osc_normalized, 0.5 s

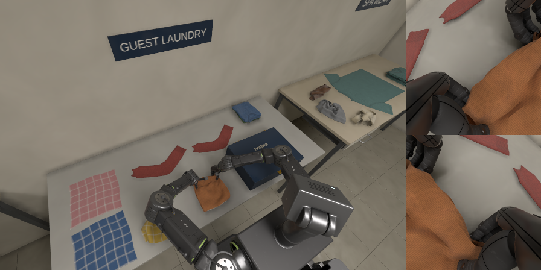R 506 -73 16, -32 9 -94, 94 13 -31, 15, tips 13 22 105, 17 50 106, 4 51 105, -10 52 102, -24 48 92. L 516 63 16, -33 -5 -94, -91 26 31, 15, tips 13 -22 105, 18 -49 106, 4 -51 105, -10 -50 102, -23 -51 92. Base. Camera 86 314 1116, 54 -34 -77, -49 -87 5

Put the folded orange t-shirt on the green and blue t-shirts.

[-0.012, -0.003, 0.000, -0.017, 0.036, 0.001, 1.00, 0.002, 0.039, 0.000, 0.001, -0.046, -0.004, 0.000, -0.053, 0.003, 0.000, -0.047, 0.001, 0.005, -0.034, 0.000, -0.014, 0.007, -0.001, 0.015, 0.047, 0.000, 1.00, 0.003, -0.051, -0.001, 0.001, 0.041, -0.008, -0.005, 0.053, -0.006, 0.000, 0.052, 0.001, -0.001, 0.053, 0.001, 0.000, 0.000, 0.000]
